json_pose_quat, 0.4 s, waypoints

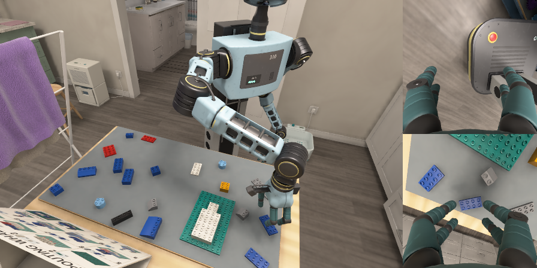R 555 -253 914, 0 0 -100, -94 34 0, 46, tips 19 -31 131, 19 31 131, -19 31 131, -19 -31 131. L 59 268 469, 0 -18 -98, 0 -98 18, 112, tips 19 66 131, 19 -66 131, -19 -66 131, -19 66 131. Base. Camera 785 -611 1499, -70 36 -62, 44 90 3
{"right": {"position": [0.555, -0.253, 0.914], "rotation": [0.001, 0.577, -0.817, 0.001], "gripper": 0.046, "thumb": [0.019, -0.031, 0.131], "index": [0.019, 0.031, 0.131], "middle": [-0.019, 0.031, 0.131], "ring": [-0.019, -0.031, 0.131]}, "left": {"position": [0.059, 0.268, 0.469], "rotation": [0.088, 0.996, 0.001, -0.001], "gripper": 0.112, "thumb": [0.019, 0.066, 0.131], "index": [0.019, -0.066, 0.131], "middle": [-0.019, -0.066, 0.131], "ring": [-0.019, 0.066, 0.131]}, "base": [0.000, 0.000, 0.000]}

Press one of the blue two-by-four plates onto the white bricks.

{"right": {"position": [0.560, -0.224, 0.893], "rotation": [0.001, 0.655, -0.756, 0.000], "middle": [-0.019, 0.032, 0.131]}, "left": {"position": [0.059, 0.268, 0.468]}, "base": [0.000, 0.000, 0.001]}
